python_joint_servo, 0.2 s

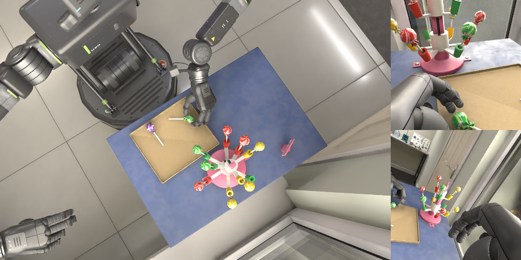R joints 141 73 -101 71 148 -85 -45, 501 -392 1060, 7 45 -89, 51 75 42, 34, tips 15 22 125, 23 71 126, 6 71 126, -10 40 66, -21 39 59. L joints 111 51 -102 132 40 -48 111, 488 42 827, 6 -58 -81, -99 4 -10, 33, tips 15 -23 124, 24 -71 126, 6 -71 125, -10 -40 66, -21 -39 60. Torso joints 128. Camera 667 -87 1899, -13 10 -99, 67 74 -1
right.servo_j([2.466, 1.280, -1.756, 1.243, 2.576, -1.481, -0.790])
right.gripper.move(0.034)
right.move_thumb(0.015, 0.022, 0.125)
right.move_index(0.023, 0.071, 0.126)
right.move_middle(0.006, 0.071, 0.126)
right.move_ring(-0.010, 0.040, 0.066)
right.move_little(-0.021, 0.039, 0.059)
left.servo_j([1.937, 0.887, -1.781, 2.298, 0.703, -0.845, 1.929])
left.gripper.move(0.033)
left.move_thumb(0.015, -0.023, 0.124)
left.move_index(0.024, -0.071, 0.126)
left.move_middle(0.006, -0.071, 0.125)
left.move_ring(-0.010, -0.040, 0.066)
left.move_little(-0.021, -0.039, 0.060)
torso.move(0.128)

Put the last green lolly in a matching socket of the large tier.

right.move_middle(0.006, 0.072, 0.126)
left.servo_j([1.921, 0.887, -1.782, 2.296, 0.682, -0.843, 1.934])
left.move_thumb(0.015, -0.022, 0.124)
left.move_ring(-0.010, -0.041, 0.065)
left.move_little(-0.021, -0.039, 0.059)
